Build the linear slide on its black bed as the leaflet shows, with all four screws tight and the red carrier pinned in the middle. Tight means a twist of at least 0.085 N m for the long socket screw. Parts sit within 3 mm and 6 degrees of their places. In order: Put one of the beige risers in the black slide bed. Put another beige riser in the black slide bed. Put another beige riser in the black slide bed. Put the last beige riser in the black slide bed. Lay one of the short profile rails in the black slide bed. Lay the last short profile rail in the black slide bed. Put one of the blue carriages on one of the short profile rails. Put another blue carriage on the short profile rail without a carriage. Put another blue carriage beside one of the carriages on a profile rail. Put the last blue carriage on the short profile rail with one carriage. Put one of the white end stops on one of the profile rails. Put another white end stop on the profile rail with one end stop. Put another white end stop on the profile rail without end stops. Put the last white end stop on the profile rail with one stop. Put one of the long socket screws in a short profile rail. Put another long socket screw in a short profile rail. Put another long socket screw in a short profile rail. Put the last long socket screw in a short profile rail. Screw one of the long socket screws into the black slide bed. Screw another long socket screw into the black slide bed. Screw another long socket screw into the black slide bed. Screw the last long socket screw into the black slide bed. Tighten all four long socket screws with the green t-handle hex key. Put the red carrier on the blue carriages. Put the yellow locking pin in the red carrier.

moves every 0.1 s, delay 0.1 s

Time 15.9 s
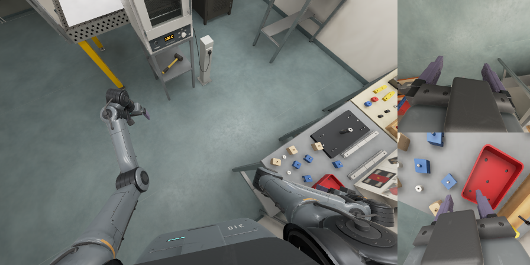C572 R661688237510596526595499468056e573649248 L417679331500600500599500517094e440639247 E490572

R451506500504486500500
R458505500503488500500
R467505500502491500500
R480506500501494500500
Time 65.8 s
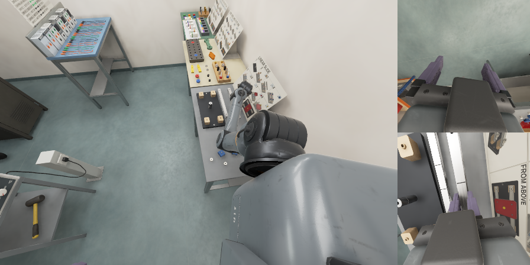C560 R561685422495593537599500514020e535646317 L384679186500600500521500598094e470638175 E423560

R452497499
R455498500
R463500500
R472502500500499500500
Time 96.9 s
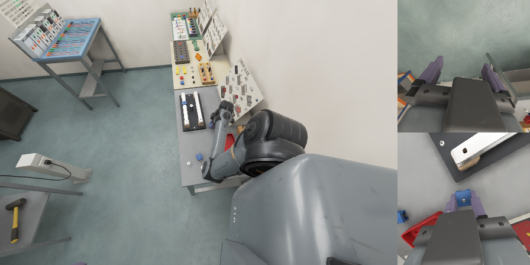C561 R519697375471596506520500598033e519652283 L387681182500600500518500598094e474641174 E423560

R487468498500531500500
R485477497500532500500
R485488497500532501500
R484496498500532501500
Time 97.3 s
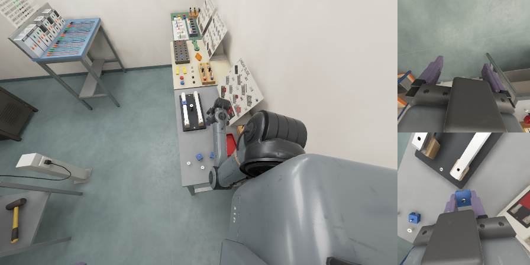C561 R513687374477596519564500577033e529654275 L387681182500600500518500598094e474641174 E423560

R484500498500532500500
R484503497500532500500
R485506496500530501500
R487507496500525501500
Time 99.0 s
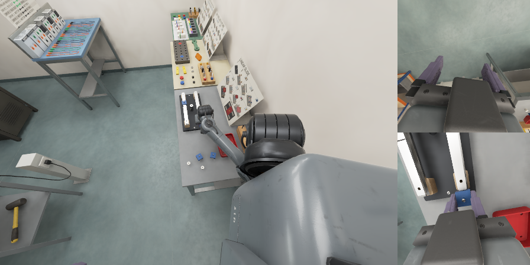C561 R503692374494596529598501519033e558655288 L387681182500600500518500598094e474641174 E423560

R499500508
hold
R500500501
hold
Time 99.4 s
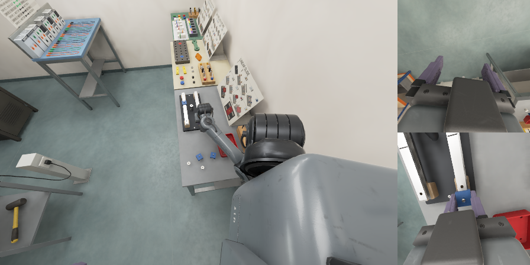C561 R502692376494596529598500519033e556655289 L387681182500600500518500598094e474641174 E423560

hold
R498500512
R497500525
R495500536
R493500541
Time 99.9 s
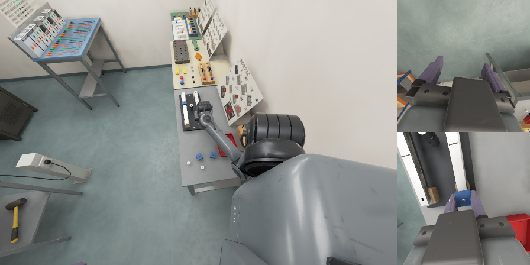C561 R501692381494596529598500519033e552655292 L387681182500600500518500598094e474641174 E423560

R493500543
R494500544
R494500544
R494500543
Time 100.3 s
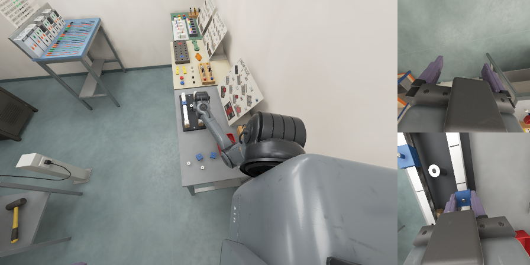C561 R497692403494596529598501519033e537652309 L387681182500600500518500598094e474641174 E423560

R494500540
R495500534
R497500525
R497500517
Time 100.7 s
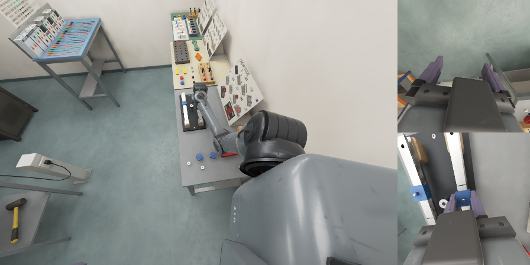C561 R494692419494596529598501519033e529647321 L387681182500600500518500598094e474641174 E423560

R498500510
R499500506
hold
hold
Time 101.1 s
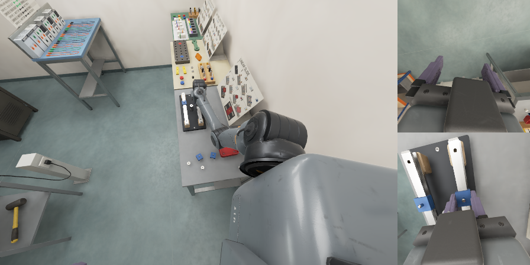C561 R493692423494596529598500519033e528645323 L387681182500600500518500598094e474641174 E423560

hold
R500500500500500500514
hold
R500499500
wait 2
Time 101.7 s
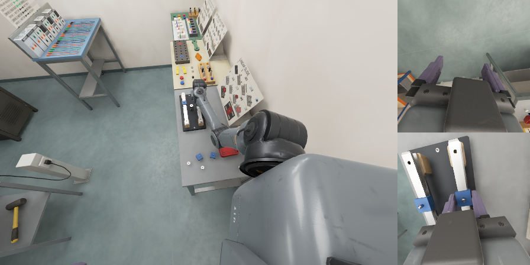C561 R493692423494596529598501519047e528645323 L387681182500600500518500598094e474641174 E423560

hold
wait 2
R500490500
R500481497500500500505
R501482485500499500500
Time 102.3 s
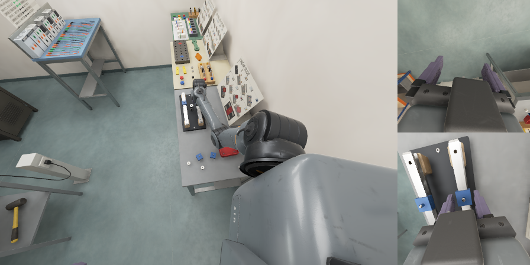C561 R493690423494596529598501519047e528645323 L387681182500600500518500598094e474641174 E423560

R501489469500497500500
R502496456500495500500
R502499450500494500500
R501500449499494500500
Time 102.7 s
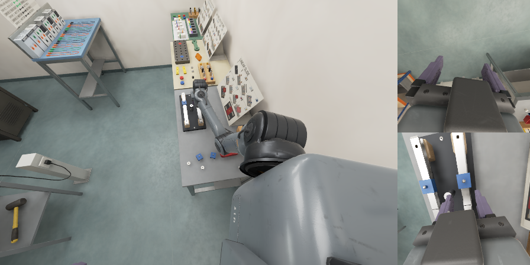C561 R495684408492595529597500524052e537652311 L387681182500600500518500598094e474641174 E423560

R501501449499495500500
R502501449500495500500
R502501448500494500500
R502501448499494500500
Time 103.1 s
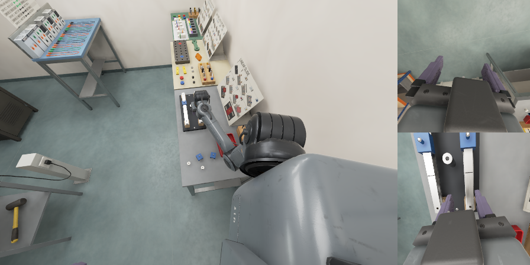C561 R496684388490595529595500531052e546655298 L387681182500600500518500598094e474641174 E423560

R501501449499495500500
R501501449499495500500
R502502449500494499500e537492476
R502504449500494499500e540488479
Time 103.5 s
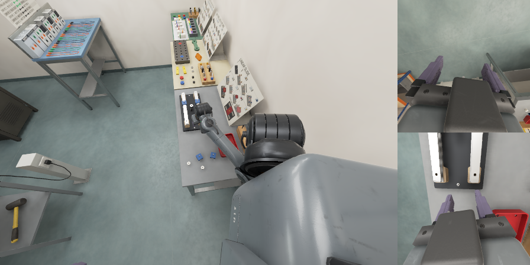C561 R497684366488595527592501539052e559654284 L387681182500600500518500598094e474641174 E423560

R502506450499494500500e539486481
R501508450499495501500
R501510450500495500500
R501512453500495500500
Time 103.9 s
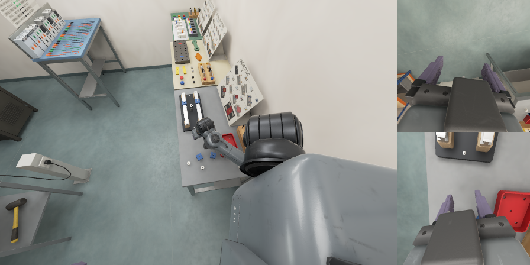C561 R499687343486595526589500546052e578648278 L387681182500600500518500598094e474641174 E423560

R501512457500495500500
R500511462499495501500
R501509470499496500500
R499509480499498500500
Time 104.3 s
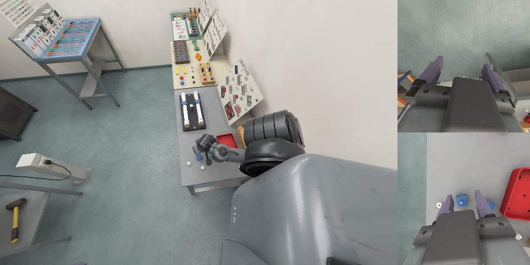C561 R501692324484595525585500553052e596637292 L387681182500600500518500598094e474641174 E423560

R500509492
hold
hold
hold
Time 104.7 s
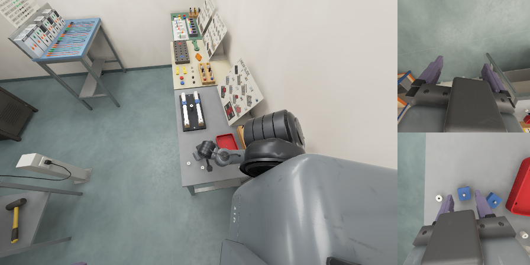C561 R501695318484596524584500554052e598635300 L387681182500600500518500598094e474641174 E423560

hold
hold
hold
R499510500500499500500
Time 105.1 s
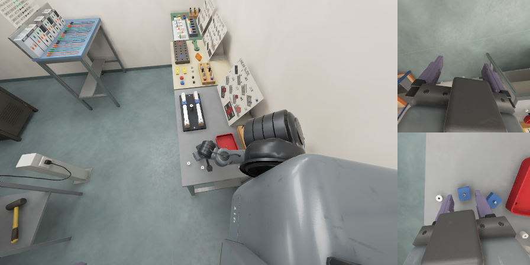C561 R501695318484596524584500554052e598635299 L387681182500600500518500598094e474641174 E423560

R499520501
R499522500
R500519500
R501512501
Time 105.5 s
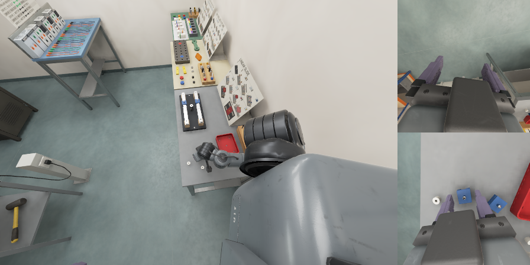C561 R500703319484596524584500555052e596638290 L387681182500600500518500598094e474641174 E423560

R500506500501500500460
R500503500501500500460
R500501501500500500460
hold
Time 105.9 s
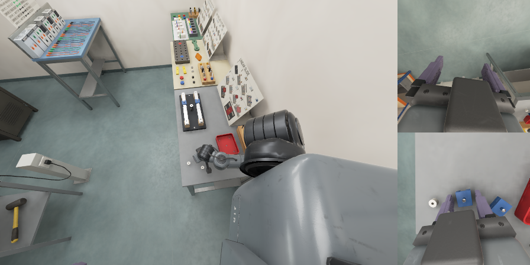C561 R500706319484595525584500555050e596638290 L387681182500600500518500598094e474641174 E423560

R500500499500500500460
R500500501500500500490
R500500501500500500490
R500500499500500500490
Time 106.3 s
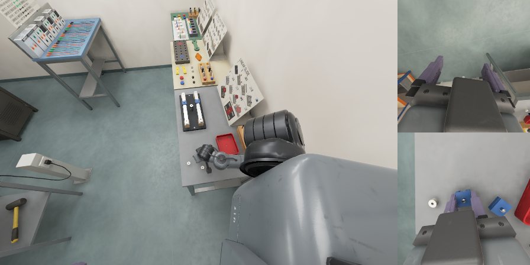C561 R501706319484596525584500555033e596638289 L387681182500600500518500598094e474641174 E423560

hold
hold
hold
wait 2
R500496500
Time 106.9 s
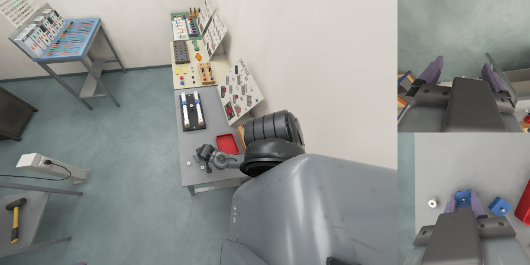C561 R500706319484596525584500555033e596638290 L387681182500600500518500598094e474641174 E423560

R499491503
R493488516500503500500
R487486531500507500500
R482487541500510500500
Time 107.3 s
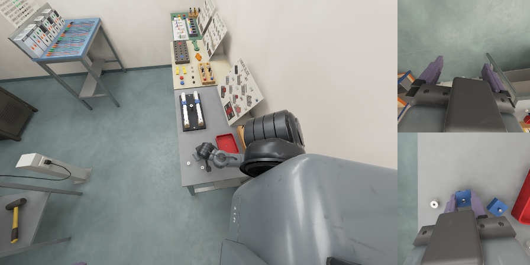C561 R499703322484596525584500554033e594639289 L388681182500600500518500598094e474641174 E423560

R480488546500511500500
R480488549501512500500
R480487550501512500500
R481487549500511500500
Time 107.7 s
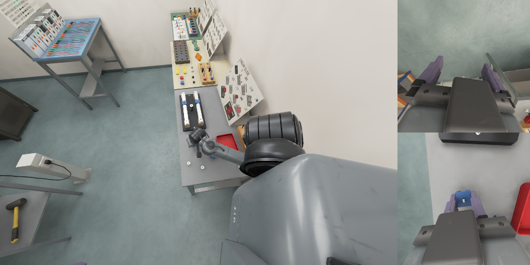C561 R490697341488596527592500539033e577649288 L387681182500600500518500598094e474641174 E423560

R481489545500511500500
R483491538501509500500
R487492532501507500500
R493497520500505500500
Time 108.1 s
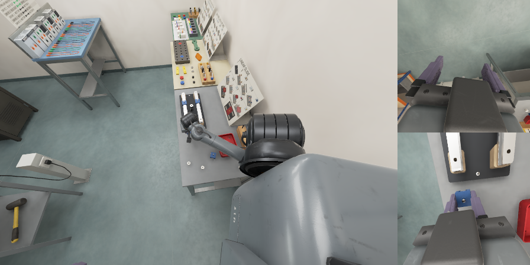C561 R481692360493596529597500524033e561653299 L387681182500600500518500598094e474641174 E423560

R496502510500503500500
R498504503
R499501501
hold
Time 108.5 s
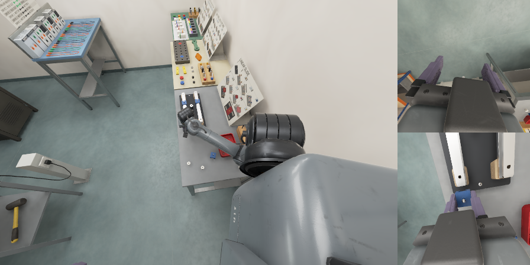C561 R479692366495596529598500518033e556653302 L387681182500600500518500598094e474641174 E423560

hold
hold
R500500502
R499500505
R498500508
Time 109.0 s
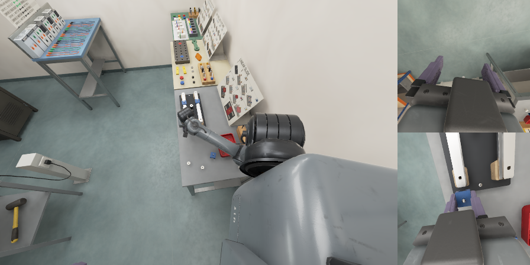C561 R478692367494596529598500519033e555653302 L387681182500600500518500598094e474641174 E423560

R499500509
R499499509
R499499508501500500500
R499500505
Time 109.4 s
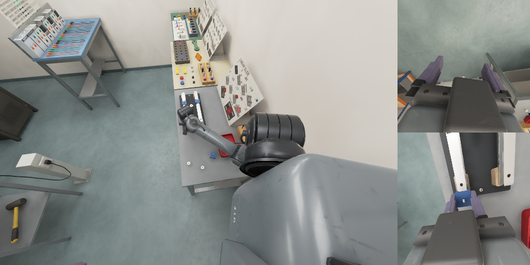C561 R478692371494595529598500518033e552653303 L387681182500600500518500598094e474641174 E423560

hold
hold
R499499509
R497499520
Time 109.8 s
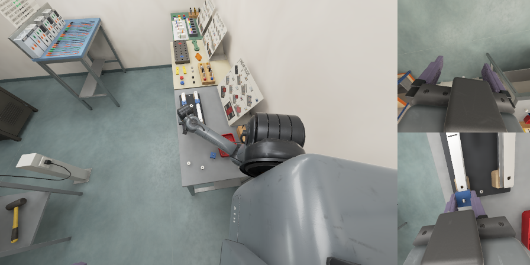C561 R477692373495595530598500519033e551653304 L387681182500600500518500598094e474641174 E423560

R495500530
R494500536
R494500538
R495500536
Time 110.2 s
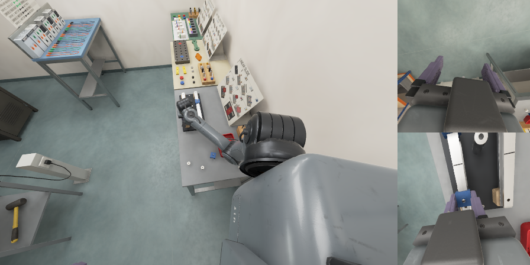C561 R474692388495595529598500518033e540652309 L387681182500600500518500598094e474641174 E423560

R496499531
R496499525
R497500518
R498500512
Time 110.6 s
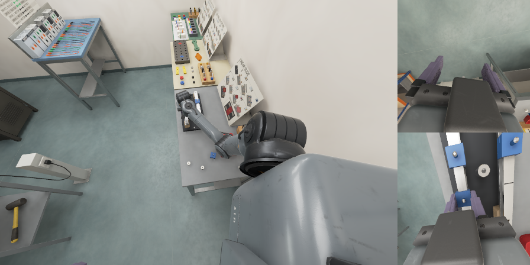C561 R472692399495595530598500518033e533650314 L387681182500600500518500598094e474641174 E423560

R499500507
R500500505
hold
hold
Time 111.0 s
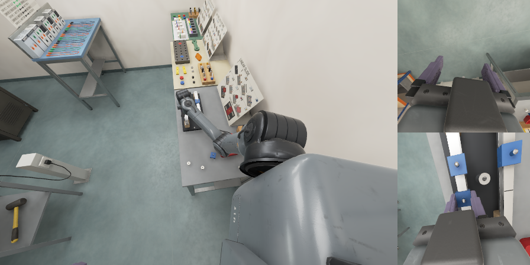C561 R472692402494595530598500518033e532649316 L387681182500600500518500598094e474641174 E423560

hold
R499500500500500500514
hold
R500499500
hold
